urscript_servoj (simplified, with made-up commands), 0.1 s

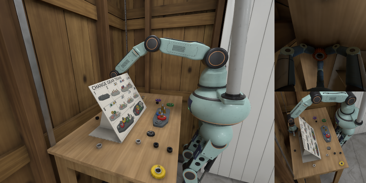R joints -4 66 62 0 47 -148, 636 45 -1, 0 0 -100, -89 46 0, 33, tips 0 -25 132, 20 11 131, -23 13 132. Torso joints 318. Base. Camera 154 897 404, 33 -90 -29, -94 -34 -2
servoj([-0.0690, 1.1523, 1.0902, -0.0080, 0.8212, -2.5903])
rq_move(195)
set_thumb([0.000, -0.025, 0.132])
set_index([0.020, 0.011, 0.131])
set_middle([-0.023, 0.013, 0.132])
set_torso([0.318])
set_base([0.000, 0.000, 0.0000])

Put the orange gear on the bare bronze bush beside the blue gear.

servoj([-0.0691, 1.1383, 1.0984, -0.0081, 0.8272, -2.5902])
rq_move(222)
set_thumb([0.000, -0.020, 0.130])
set_index([0.013, 0.007, 0.128])
set_middle([-0.015, 0.008, 0.128])
